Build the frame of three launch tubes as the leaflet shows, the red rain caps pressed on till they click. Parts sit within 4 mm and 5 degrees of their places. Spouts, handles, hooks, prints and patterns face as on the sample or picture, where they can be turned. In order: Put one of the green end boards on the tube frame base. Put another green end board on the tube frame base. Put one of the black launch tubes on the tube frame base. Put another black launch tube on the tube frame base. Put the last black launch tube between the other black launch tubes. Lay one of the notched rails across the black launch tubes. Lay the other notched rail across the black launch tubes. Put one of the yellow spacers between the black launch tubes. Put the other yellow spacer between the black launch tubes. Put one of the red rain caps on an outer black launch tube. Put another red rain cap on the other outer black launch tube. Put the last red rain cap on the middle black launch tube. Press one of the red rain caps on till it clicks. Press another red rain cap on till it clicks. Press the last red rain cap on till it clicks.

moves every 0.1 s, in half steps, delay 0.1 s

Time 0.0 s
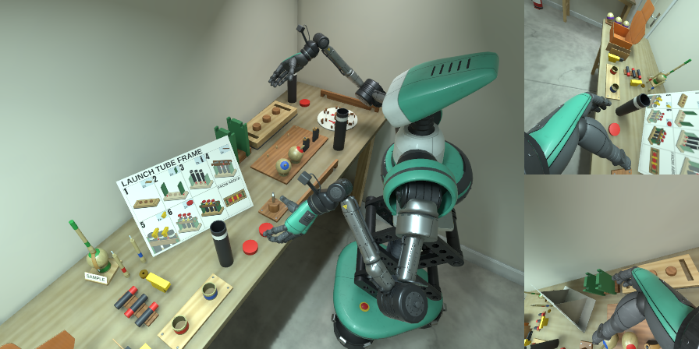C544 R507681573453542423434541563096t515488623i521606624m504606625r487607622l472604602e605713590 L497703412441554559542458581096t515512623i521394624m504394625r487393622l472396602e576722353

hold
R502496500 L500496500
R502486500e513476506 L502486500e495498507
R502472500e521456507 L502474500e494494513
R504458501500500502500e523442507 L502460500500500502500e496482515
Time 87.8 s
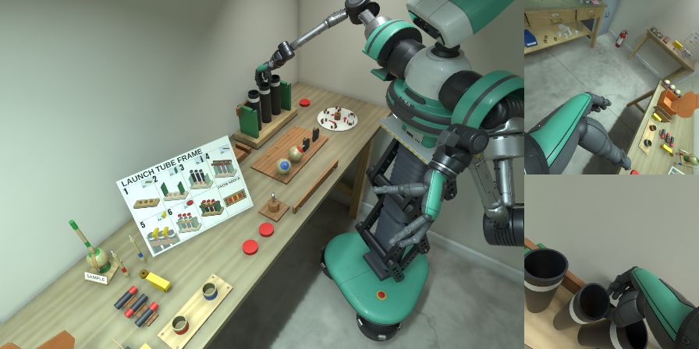C544 R487713619493600502415493553022t515528625i521565626m504565626r487565622l472565609e588630613 L557653370417555510483458589096t515512623i521394624m504394625r487393622l472396602e642686382

R499440494498510500500t500498500i500502500m500502500r500502500l500503500e516496502
R500442488496516501500e514500502
R503448477492526503500
R503458465492534503500
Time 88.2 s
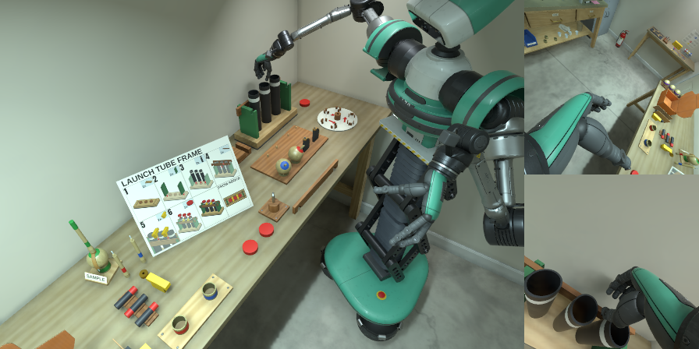C544 R487700618493600502419493559025t515527625i521567626m504567626r487567622l472569609e592628613 L557653370417555510483458589096t515512623i521394624m504394625r487393622l472396602e642686382

R506470455492538503500
R506482445490538503500
R508492440490538503500
R508500440490538501500
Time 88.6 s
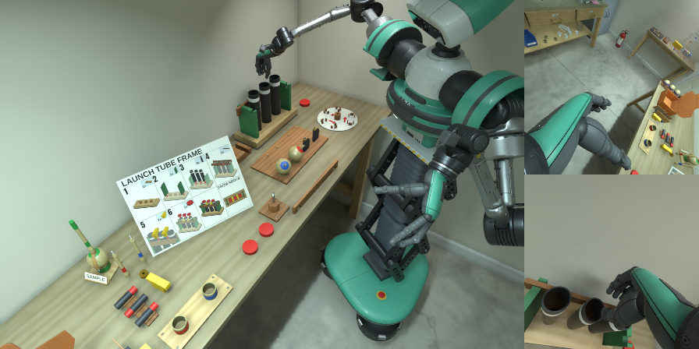C544 R489693607489599497440496580026t515526625i521567626m504567626r487568622l472569609e589629613 L558653369417555510483458589096t515512623i521394624m504394625r487393622l472396602e642686382

R509506438490538501500
R511512438490538501500
R512514440490538499500
R512516440490538499500
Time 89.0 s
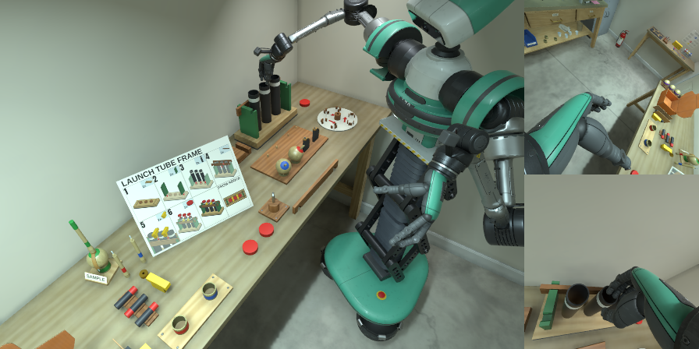C544 R490694596486599494460500592026t515526625i521567626m504567626r487568622l472569609e584632612 L557653370417555510483458589096t515512623i521394624m504394625r487393622l472396602e642686382

R514518439490538499500
R514520439490538499500
R516522441490538497500
R518522443490538497500
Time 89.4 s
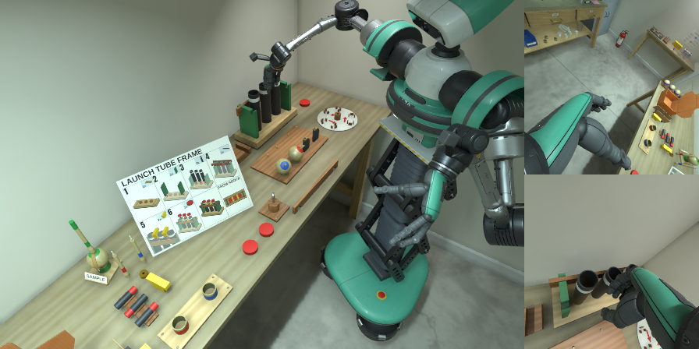C544 R493698584484598490487508599026t515526625i521567626m504567626r487568622l472569609e574636610 L557653370417555510483458589096t515512623i521394624m504394625r487393622l472396602e642686382

R520524445490538497500
R522526444489540495500
R522526444489540495500
R525526446489538495500
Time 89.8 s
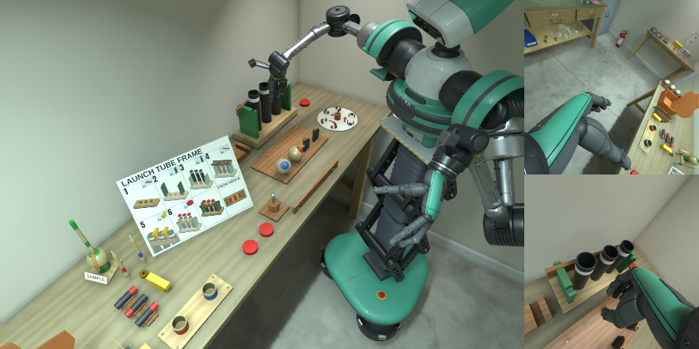C544 R497703572483598487515515598026t515526625i521567626m504567626r487568622l472569609e566640606 L557653370417555510483458589096t515512623i521394624m504394625r487393622l472396602e642686382

R525526446489538495500
R527528446491538495500
R527528446491538493500
R527528446491538493500
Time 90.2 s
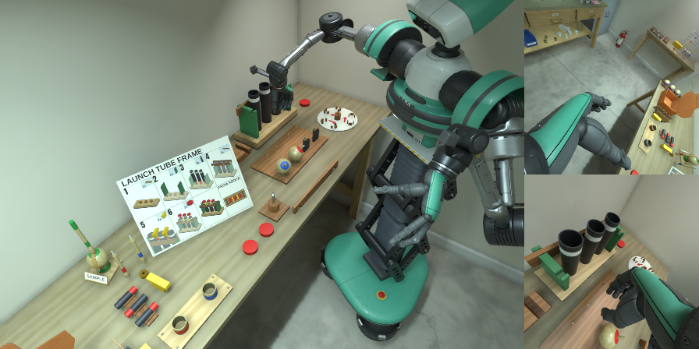C544 R502709560482597485541521589026t515526625i521567626m504567626r487568622l472569609e559644602 L557653370417555510483458589096t515512623i521394624m504394625r487393622l472396602e642686382

R529526445491538493500
R529526445491538493500
R529524445491538493500e477510479
R528524443493538491500
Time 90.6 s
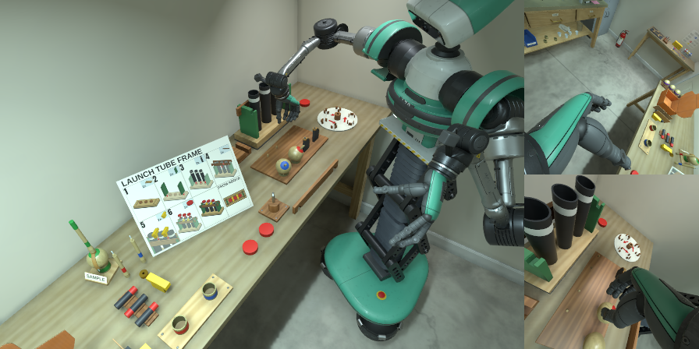C544 R508715549482597484565524572026t515526625i521567626m504567626r487568622l472569609e554649598 L557653370417555510483458589096t515512623i521394624m504394625r487393622l472396602e642686382

R526522444493538491500
R528524443495538491500
R528522443495540491500
R528522442495540491500
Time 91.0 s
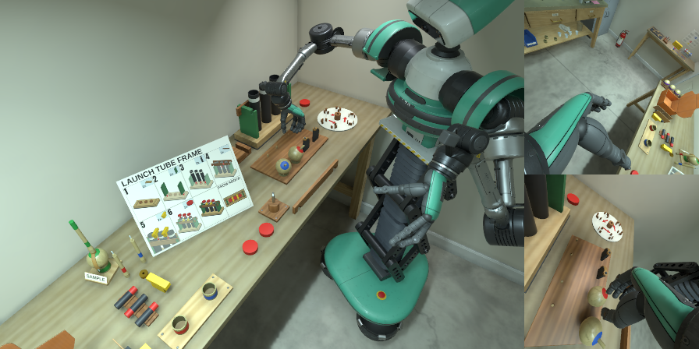C544 R513720537483597484583522551026t515526625i521567626m504567626r487568622l472569609e550651593 L557653370417555510483458589096t515512623i521394624m504394625r487393622l472396602e642686382

R526520440495538493500
R526520440497538492500
R526520440497538490500
R526522440497538490500
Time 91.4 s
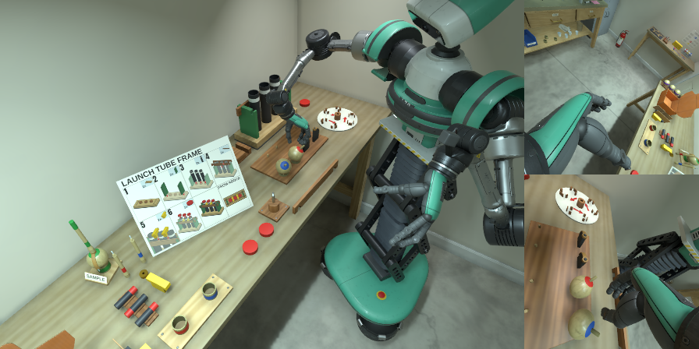C544 R519724525485598486595518525026t515526625i521567626m504567626r487568622l472569609e547656589 L557653370417555510483458589096t515512623i521394624m504394625r487393622l472396602e642686382

R524522440497538490500
R524522440499538490500
R524522440499538492500
R524524440501538492500
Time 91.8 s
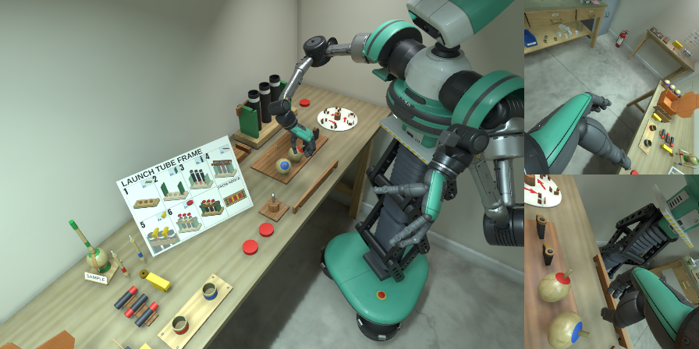C544 R524729512489599488599511497026t515526625i521567626m504567626r487568622l472569609e544660584 L557653370417555510483458589096t515512623i521394624m504394625r487393622l472396602e642686382

R524526442501540492500
R522530442501540492500
R521534447501538494500
R521538449501538494500
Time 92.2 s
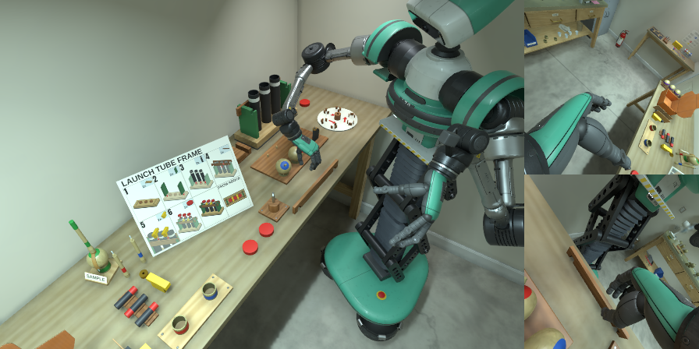C544 R529735500492599492595505469026t515526625i521567626m504567626r487568622l472569609e543665580 L557653369417555510483458589096t515512623i521394624m504394625r487393622l472396602e642686382

R518542457503536494500
R513542466503534494500
R509538477501528496500
R506528485502520498500
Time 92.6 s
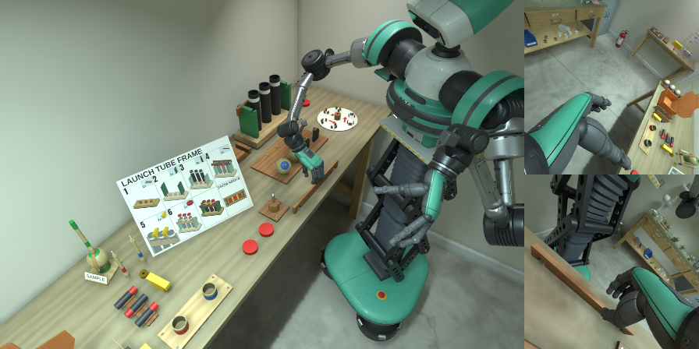C544 R532743491495600496584502446026t515526625i521567626m504567626r487568622l472569609e543671576 L557653369417555510483458589096t515512623i521394624m504394625r487393622l472396602e642686382

R503516495
hold
R500500500498500500500
hold
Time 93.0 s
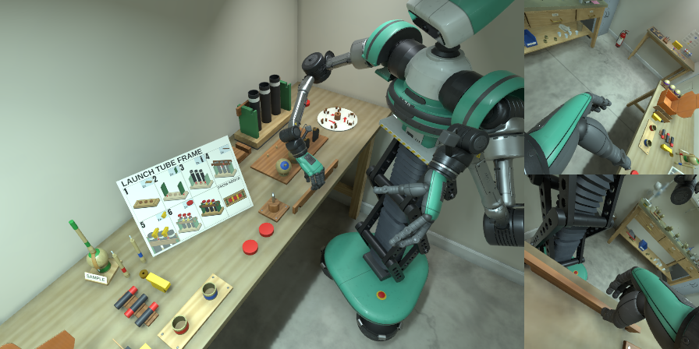C544 R533747489496600497579501439026t515526625i521567626m504567626r487568622l472569609e543672575 L557653370417555510483458589096t515512623i521394624m504394625r487393622l472396602e642686382

R498498500
hold
hold
hold
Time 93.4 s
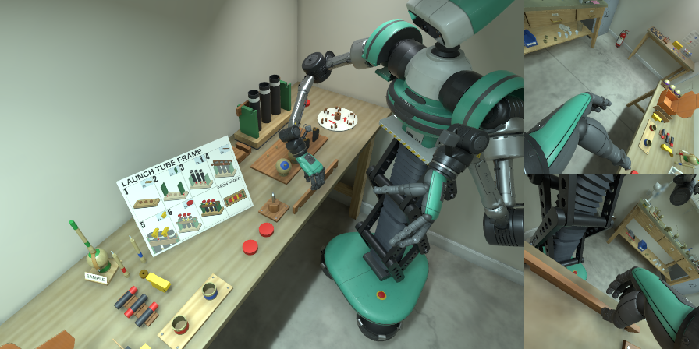C544 R533747489496600496579501439026t515526625i521567626m504567626r487568622l472569609e544672575 L557653370417555510483458589096t515512623i521394624m504394625r487393622l472396602e642686382

R500506500
R500514500
R498524500
R498528500500502500500e499506490
R500532500e499506490
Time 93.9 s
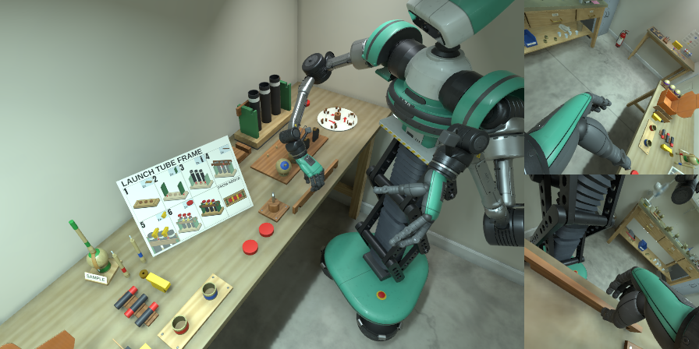C544 R533750489496600496579501439026t515526625i521567626m504567626r487568622l472569609e544673574 L557653370417554510483458589096t515512623i521394624m504394625r487393622l472396602e642686382

R500530500t500505499i500495499m500496499r500497500l500497500
R500524500t500507499i500493499m500494499r500495500l500495500
R500518500i500494500m500494500r500495500l500495500
Rt500504500i500496500m500495500r500495500l500494500
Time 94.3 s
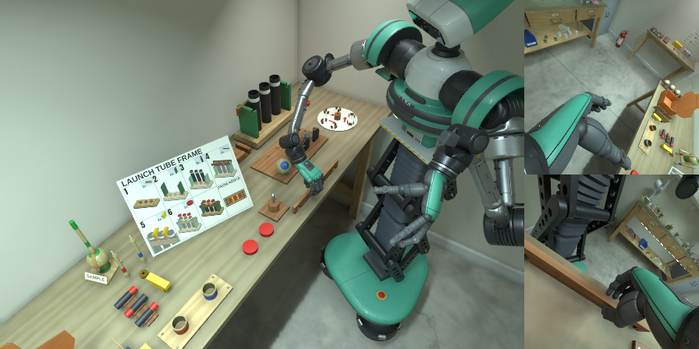C544 R533756489496600497578501438019t515530624i521563625m504564625r487565622l472567609e544675573 L557653369417555510483458589096t515512623i521394624m504394625r487393622l472396602e642686382

Rt500503500i500495500m500495500r500495500l500494500
Rt500503500i500495500m500495500r500495500l500494500
Rt500501500i500495500m500495500r500495500l501494500
Rt500504499i500498499m500499499r500494500
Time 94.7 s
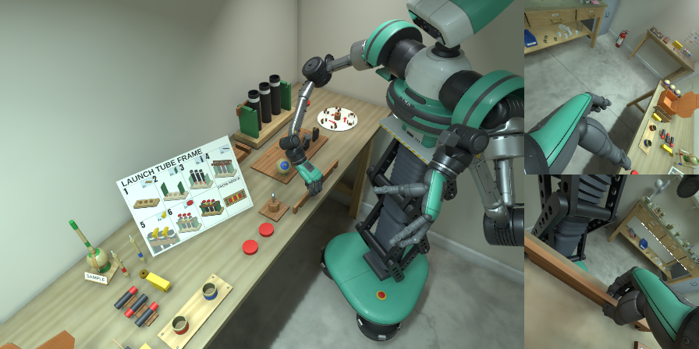C544 R533757489496600496578501438010t515533625i521558626m504558626r487558622l472559609e544675572 L557653370417554510483458589096t515512623i521394624m504394625r487393622l472396602e642686382

Rt501512496i500496497m501499498
Rt502520493i499493497m501498498r501497499l500499500
Rt502520493i499492497m500497499r501496498
R500494500i499490496m500496498r501496498
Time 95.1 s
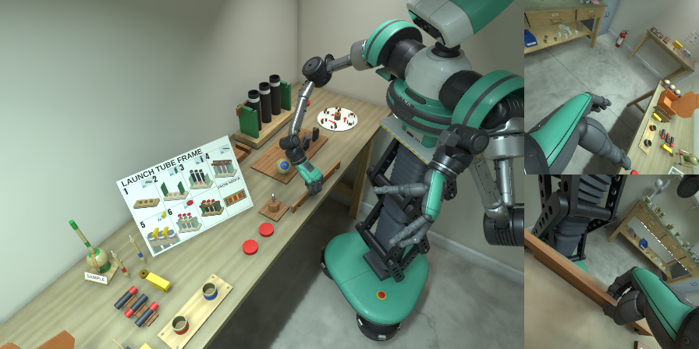C544 R533757489496600497579501438008t516535624i521558625m504557625r487555622l473555609e544675572 L557653370417555510483458589096t515512623i521394624m504394625r487393622l472396602e642686382

R500486500i500489496m500495498l500499500
R500478500
R502474500t500518493m500496499r500498499
R502474500
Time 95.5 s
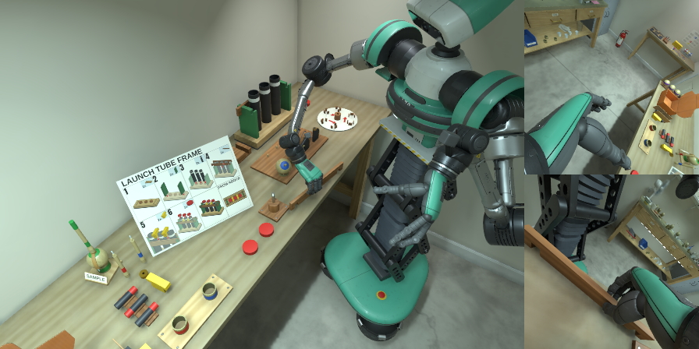C544 R533755489496600496578501438007t517535624i521558625m504556624r488554622l473555609e544674573 L557653369417555510483458589096t515512623i521394624m504394625r487393622l472396602e642686382

R500480500
R498488500
R500496500500500498500
R500498500
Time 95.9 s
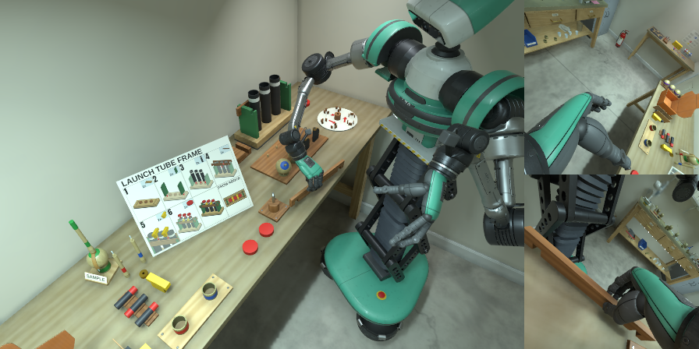C544 R533751489496600497578501438007t517536624i522558625m504557625r487555621l473554609e543673574 L557653370417554510483458589096t515512623i521394624m504394625r487393622l472396602e642686382

hold
hold
R500486514
R500470530
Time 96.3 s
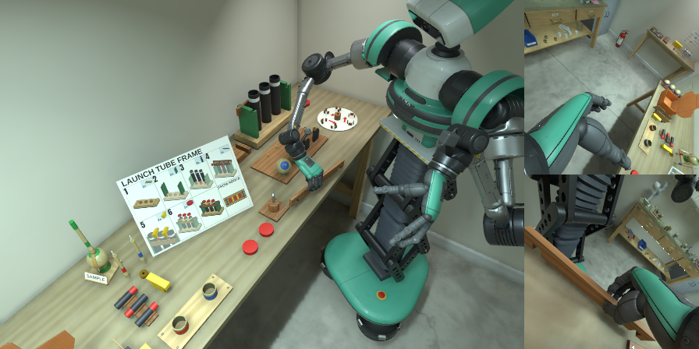C544 R533751489497600496578500438007t517536624i522558625m504557625r487555621l473554609e543673574 L557653370417555510483458589096t515512623i521394624m504394625r487393622l472396602e642686382

R497450551502498500500
R495438567t499517493i499488495
R493430580504498499500
R490430586
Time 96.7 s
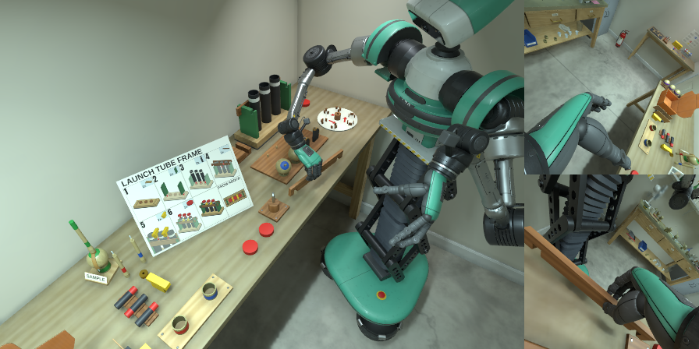C544 R532742498497600497579501439007t517536624i522558625m504557625r487555621l473554609e546667583 L557653369417554510483458589096t515512623i521394624m504394625r487393622l472396602e642686382

R487432591504498497500
R481434592504496497500
R475438592
R467444596504496499500
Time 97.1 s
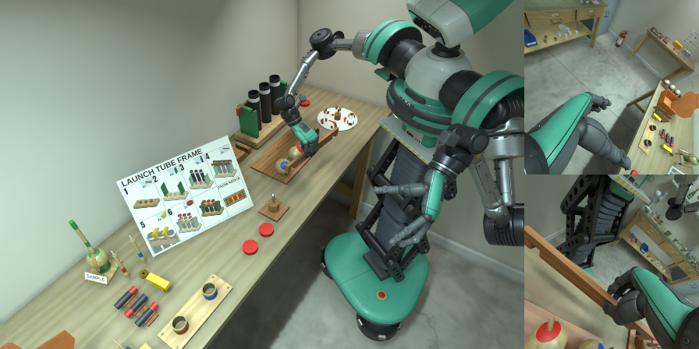C544 R530728517497600499580502440007t516535624i521558625m504556625r487555621l473554609e553655595 L557653370417554510483458589096t515512623i521394624m504394625r487393622l472396602e642686382

R461452598504496499500
R457458599
R453462597502496498500t498517494
R451466598502496498500
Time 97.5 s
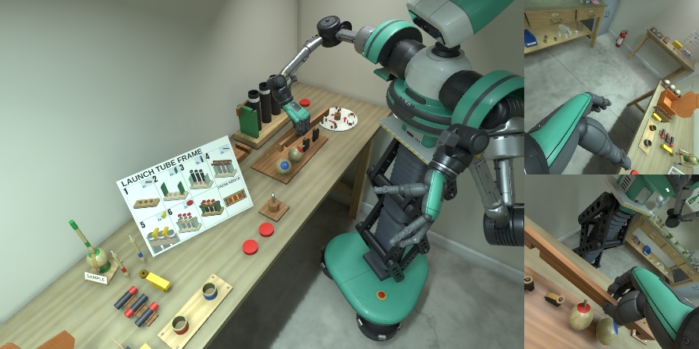C544 R522717537497600500581503442007t516535624i521558625m504556625r487555621l473554609e560647602 L557653370417554510483458589096t515512623i521394624m504394625r487393622l472396602e642686382

R447470596502496500500
R445474597502496500500
R443476597502494500500
R441478597502494502500
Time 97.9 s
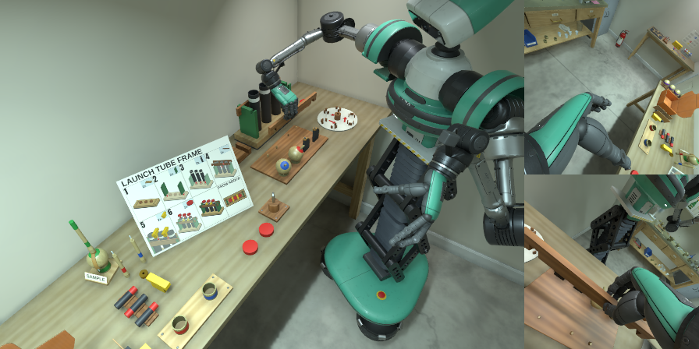C544 R512711557498600500583502444007t516535624i521557625m504556625r487555622l473554609e562644603 L557653370417554510483458589096t515512623i521394624m504394625r487393622l472396602e642686382

R439482597502494502500
R439484595502494502500
R442488591
R445492582502496502500
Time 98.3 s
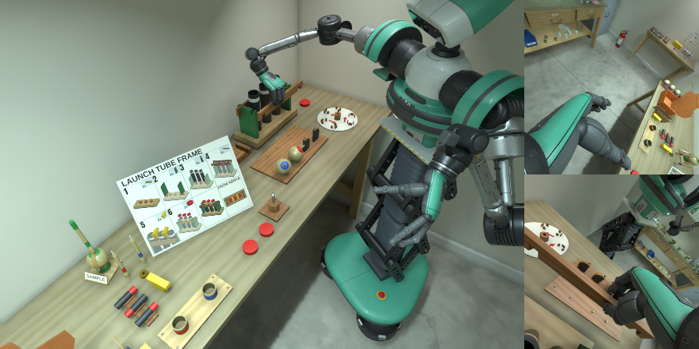C544 R500707577497600500585503448007t516535624i521557625m504556625r487555622l473554609e558646601 L557653370417554510483458589096t515512623i521394624m504394625r487393622l472396602e642686382

R457498565502496500500
R468500545504496499500e465500467
R483500525
hold
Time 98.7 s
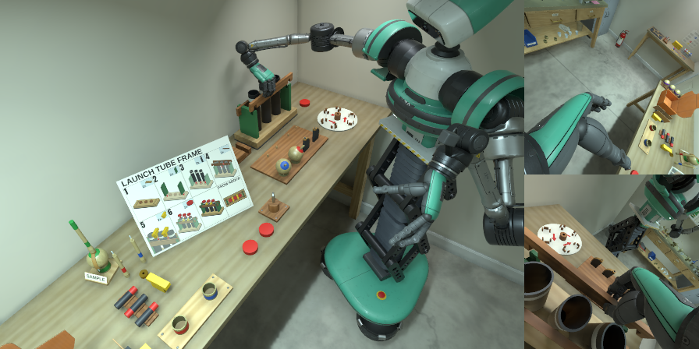C544 R491706592498600500587502450007t516535624i521557625m504556625r487555622l473554609e550649594 L557653370417555510483458589096t515512623i521394624m504394625r487393622l472396602e642686382

R500500500
hold
hold
hold
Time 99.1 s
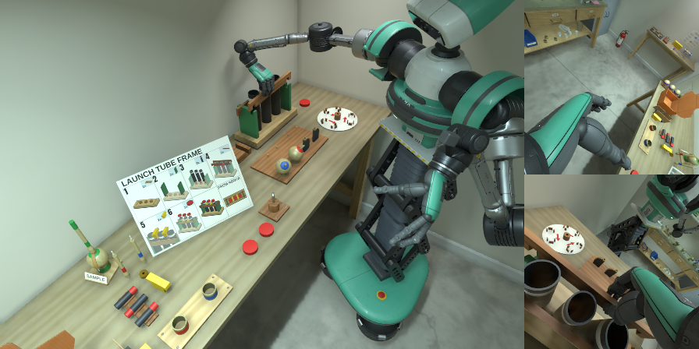C544 R490706593497600501587503450007t516535624i521557625m504556625r487555622l473554609e549649593 L557653370417555510483458589096t515512623i521394624m504394625r487393622l472396602e642686382

hold
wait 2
R498500502500502502500
R499502504
R499504506498504502500
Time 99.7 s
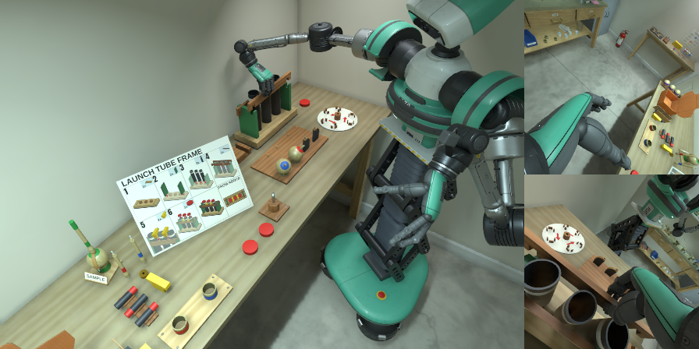C544 R490706593496600501586504450007t516535624i521557625m504556625r487555622l473554609e549649593 L557653370417555510483458589096t515512623i521394624m504394625r487393622l472396602e642686382

R499508504498504502500
R499514504
R500518502
R500522500
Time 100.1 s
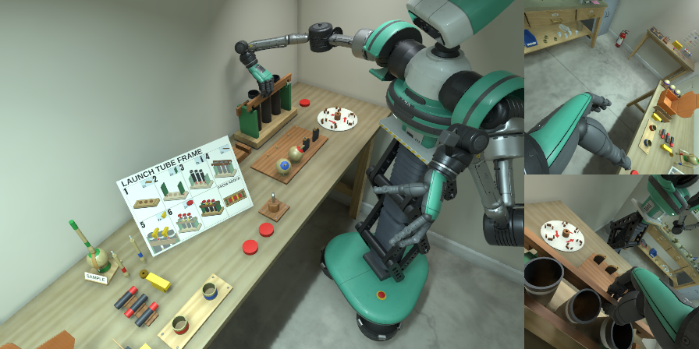C544 R490709594495600501585504448007t516535624i521557625m504556625r487555622l473554609e549649593 L557653370417555510483458589096t515512623i521394624m504394625r487393622l472396602e642686382

R500524500
R500522500
R500520500502500500500i499489496r501497499
R500518500
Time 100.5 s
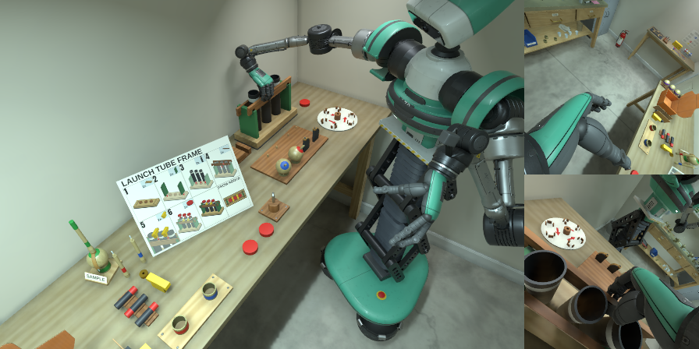C544 R490714594495600501585504448007t516535624i521557625m504556625r487555622l473554609e548651592 L557653370417555510483458589096t515512623i521394624m504394625r487393622l472396602e642686382

R500516498
R500514498
R500510500
R500506500
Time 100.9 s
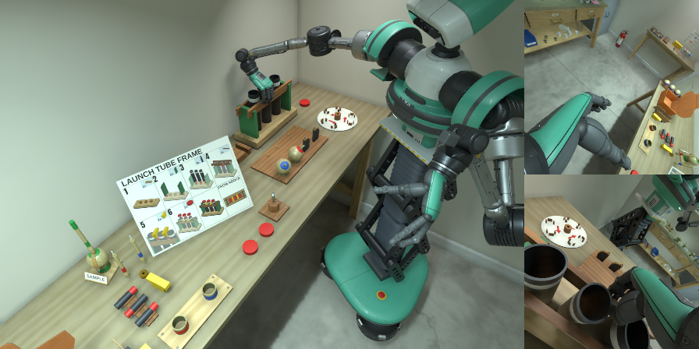C544 R490717594496600501585505448007t516535624i521558625m504556625r488555622l473554609e548652591 L557653370417555510483458589096t515512623i521394624m504394625r487393622l472396602e642686382

hold
hold
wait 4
R502496502
hold
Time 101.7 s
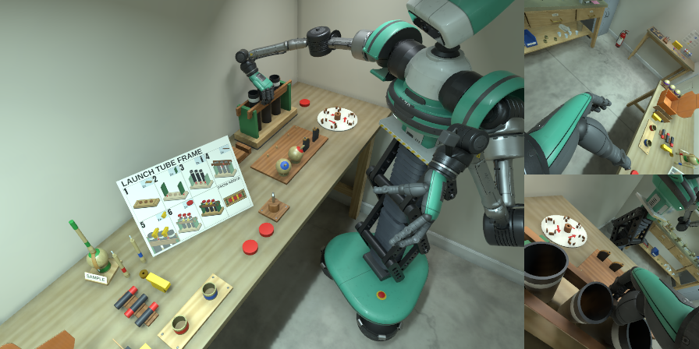C544 R490718594496600501585505448007t516535624i521558625m504556625r488555622l473554609e547652591 L557653370417555510483458589096t515512623i521394624m504394625r487393622l472396602e642686382

hold
hold
R500504500499500496500
R500506500
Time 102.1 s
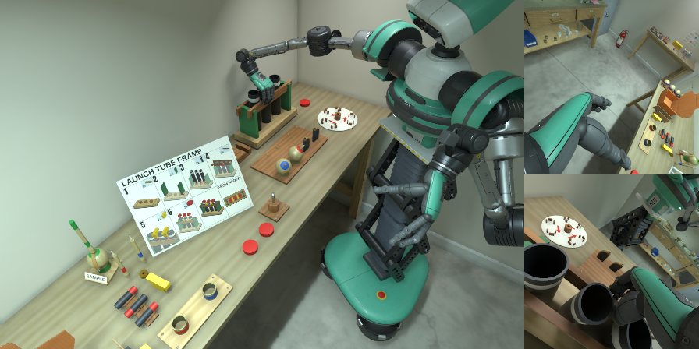C544 R490717594496600501585504448007t516535624i521558625m504556625r488555622l473554609e548652591 L557653370417555510483458589096t515512623i521394624m504394625r487393622l472396602e642686382

R498508498499500496500
R498508500499498496500t499513495i499492497m501497498
R500506500t500505499i500497499m500499500r500499500
R500504500t500499500i500501500m500501500r500501500l500501500
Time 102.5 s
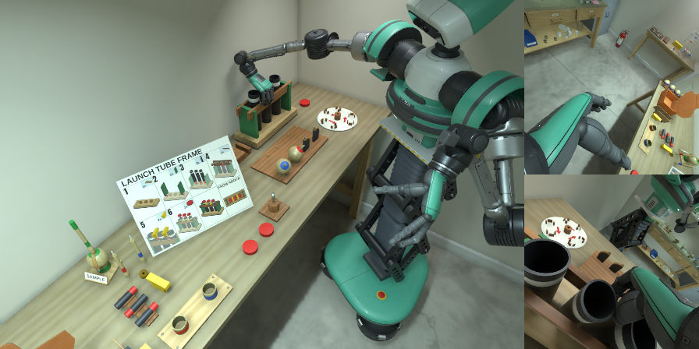C544 R490719594499600500586501449007t516535624i521558625m504557625r488555622l473554609e545654588 L557653370417555510483458589096t515512623i521394624m504394625r487393622l472396602e642686382

Rt500499500i500501500r500502500l500502500
Rt500499500i500502500m500502500r500503500l500503500 L500502502t500498501i500502501m500503500r500503500l500502501
R502490500t500498500i500502500m500503500r500503500l500503500 L491512507498506498500t500494502i500503501m500502500r500504500e518494496
R500478500t500495500i500505500m500507500r500507500l500507500 L480526515494512497500t500476504i500512503m500506501l500502501e535486491
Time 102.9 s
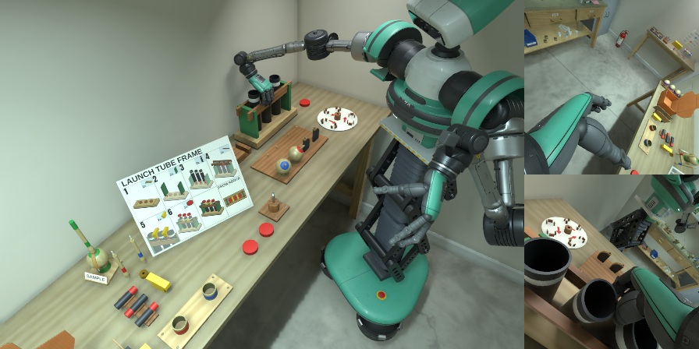C544 R490720594499600501586501449011t516533624i521560625m504558625r488557622l473557609e545654587 L557654370417554510484458589096t515511623i521395625m504395625r487395622l472397603e642686382

R500462500i500505500r500508500l500508500 L467544525489518493500t500497501i500502501m500501500e548476483
R500454498t499497500l500508500 L461558536487524492500t500505499m500501500e539482490
R502446498l500506500 L454570543484528490500e522496499
R501444496498504500500m500501500e512468516 L450574549482530488500
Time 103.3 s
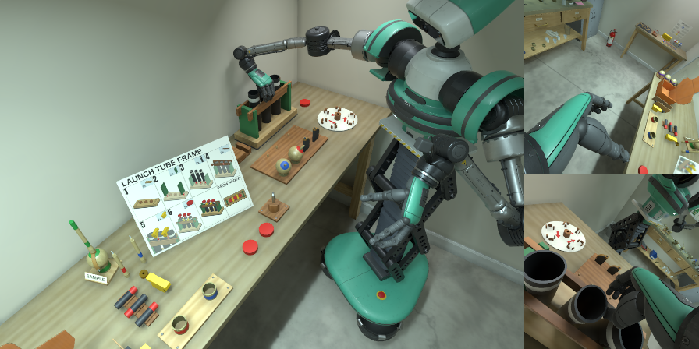C544 R490710594499600501586502449022t515528624i521565625m504565625r488565622l473567609e546650590 L549666377423561518497468595093t515507625i521399626m504398626r488397622l472398603e650683380

R508452485499508504500 L449578556482532486500i500499500
R514460472497514506500t500498500i500503500m500503500r500503500l500503500 L452576559482532488500
R522466453493520511500t500492500i500508500m500508500r500509500l500508500 L454574561480530489500
R525464436490528512500t500487500i500513500m500513500r500513500l500513500 L455572565480528487500
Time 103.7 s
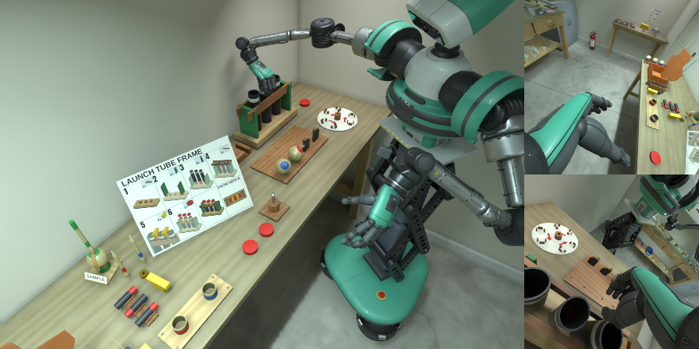C544 R491702590495600500582504443025t515527624i521567625m504567625r488567622l473570609e551646595 L541680388432569525514478597095t515508624i521398626m504398626r487397622l472398603e649684381

R524454426485532508500t500483500i500516500m500516500r500515500l500515500 L451568568480528485500
R517446423482532504500t500482500i500517500m500517500r500517500l500516499 L449566568482528484500
R509440424482530499500t500482500i500518500m500518500r500518500l499515497 L449560566482528486500
R504440431483528492500t500482500i500518500m500518500r500516499l499514495 L450554562484526486500
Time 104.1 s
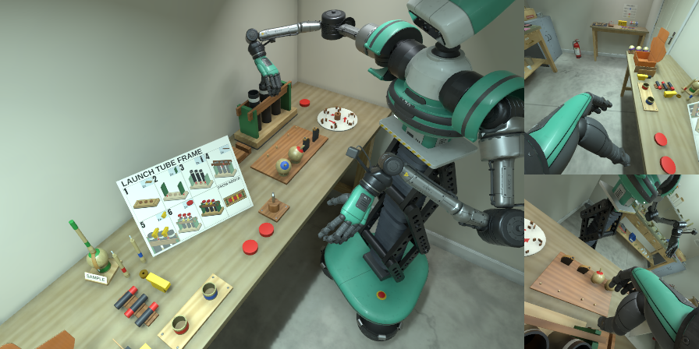C544 R496692574488599492568502426065t515507624i521587626m504587625r488587622l473590609e562642603 L531695402445579527532490594095t515508624i521399626m504398626r487397622l472398603e640688384

R502448445484522490500i500510500r500512499l500509496 L458540548486520490500
R503462461489516491500i500505500 L471526534491514493500
R503480479r500503500l500502499 L486514518495506497500
R503492494 L497504506498502498500
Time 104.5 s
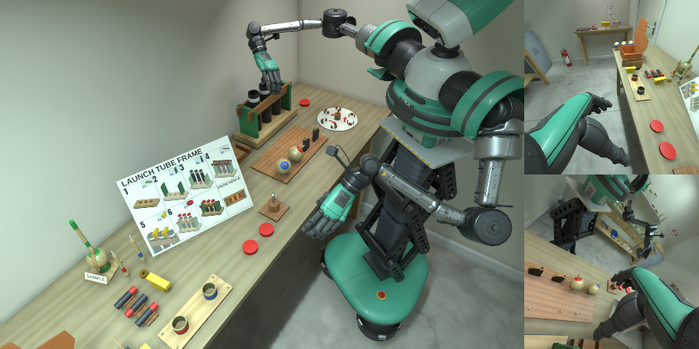C544 R496683564493599485556491418095t515492624i521601626m504602625r487602621l472601604e563640604 L524703411455585527543495590095t515508624i521399626m504398626r487397622l472398603e631691388

hold
hold
hold
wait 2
B501501499
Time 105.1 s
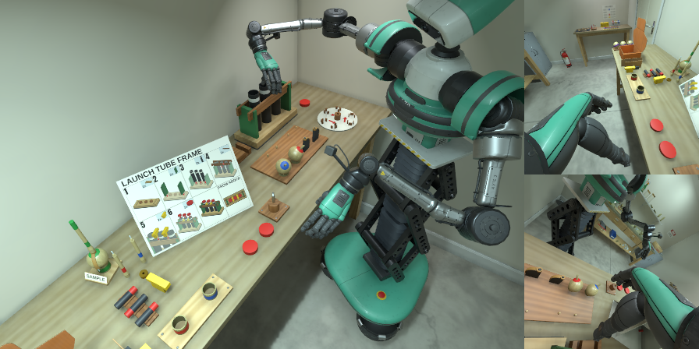C544 R496683563493599484556491418095t515492624i521602625m504602625r487603621l472602604e563640604 L524703411455585526544496590095t515508624i521399626m504398626r487397622l472398603e630691388

B503504497
B506509493
B510515489
B515520486
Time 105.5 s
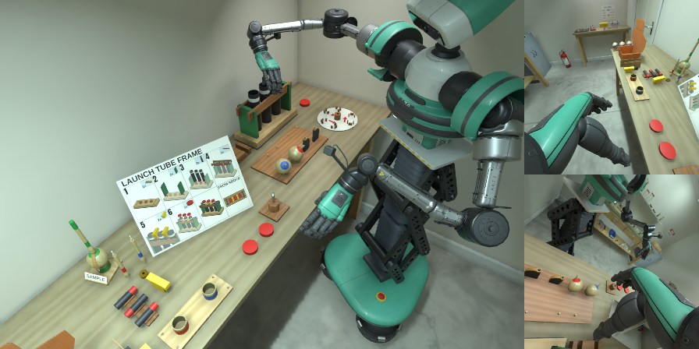C544 R497683563492598484555491417095t515492624i521602625m504602625r487603621l472602604e565640602 L522703410455585527545496589095t515508624i521399626m504398626r487397622l472398603e627691384

B518525483
B521529479
B525534475
B528538472
